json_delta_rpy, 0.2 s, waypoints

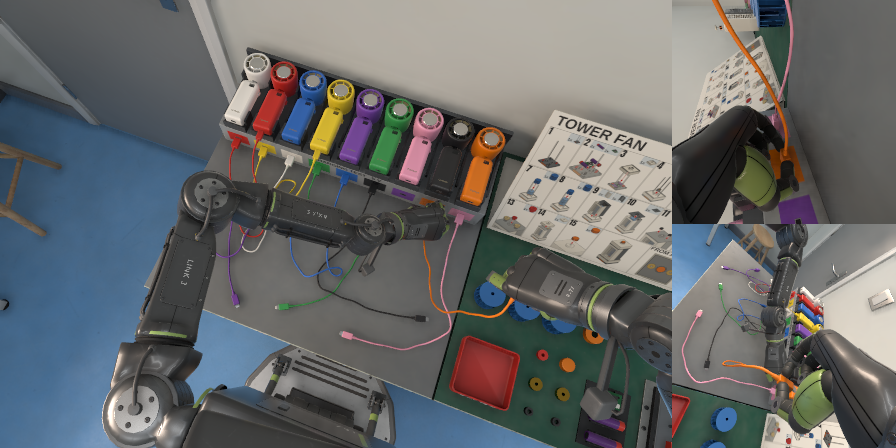R 370 -213 306, 17 -3 -98, 22 98 1, 1, tips 17 35 107, 18 58 108, 7 45 63, -10 43 56, -22 42 51. L 569 -87 32, 80 -6 -60, 2 100 -7, 5, tips 18 -32 107, 18 -59 108, 7 -45 62, -10 -43 56, -22 -41 51. Base. Camera 176 1 951, 30 10 -95, 35 -94 1

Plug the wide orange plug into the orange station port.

{"right": {"position": {"x": 0.1, "y": -1.0, "z": 0.1}, "thumb": {"thumb_x": 1.0, "thumb_y": 11.0, "thumb_z": -5.0}, "index": {"index_x": 3.0, "index_y": -12.1, "index_z": -8.9}, "middle": {"middle_x": 0.0, "middle_y": -0.7, "middle_z": 0.1}, "ring": {"ring_x": -0.1, "ring_y": 0.3, "ring_z": -0.2}, "little": {"little_x": 0.7, "little_y": -0.9, "little_z": 0.7}}, "left": {"position": {"x": 2.4, "y": 0.8, "z": -0.2}, "rotation": {"roll": 5.1, "pitch": -0.1, "yaw": 0.0}, "grip": 0.00, "thumb": {"thumb_x": 1.0, "thumb_y": -18.1, "thumb_z": -9.9}, "index": {"index_x": 3.9, "index_y": 18.3, "index_z": -12.5}, "middle": {"middle_x": 0.0, "middle_y": 0.0, "middle_z": -0.1}, "ring": {"ring_x": -0.2, "ring_y": 0.1, "ring_z": -0.3}, "little": {"little_x": 0.6, "little_y": 0.4, "little_z": 0.3}}, "base": {"forward": 0.0, "left": 0.1, "turn_left": 0.0}}
